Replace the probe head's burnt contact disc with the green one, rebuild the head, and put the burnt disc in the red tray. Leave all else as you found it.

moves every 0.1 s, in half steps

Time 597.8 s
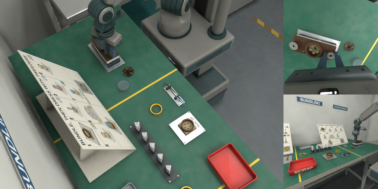C560 R460727428500600500583500444034e517625479

R500500500500444500500
R499500502500406500500
R499500502500388500500
R500500500500382500500
R500500500500382500500
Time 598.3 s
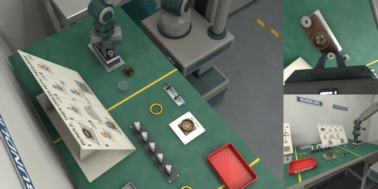C560 R460727428500600500598500522031e517625479

R500500500500382500500
R500500500500384500500
R500498500500384500500
R500498500500382500500
R500500500500382500500
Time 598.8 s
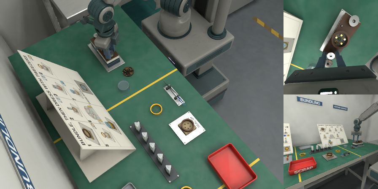C560 R460726428500600500524500597031e516625480

R500500500500384500500
R500500500500384500500
R500500500500382500500
R500500500500382500500
R500500500500382500500
